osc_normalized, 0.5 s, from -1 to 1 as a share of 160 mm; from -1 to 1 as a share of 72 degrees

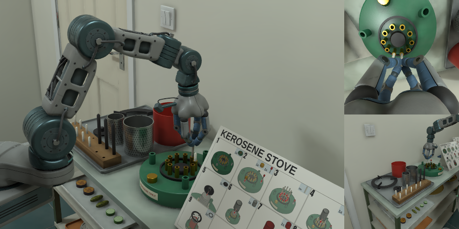R 519 -312 149, 10 -6 -99, 96 25 8, 3, tips 0 -11 157, 11 0 157, 0 11 158, -11 0 157. Camera -439 -1031 752, 70 59 -40, 65 -76 2

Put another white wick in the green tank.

[0.001, 0.003, -0.173, 0.000, 0.000, 0.000, 1.00, 0.000, 0.000, 0.000, 0.000, 0.000, 0.000, 0.000, 0.000, 0.000, 0.000, 0.000, 0.000]
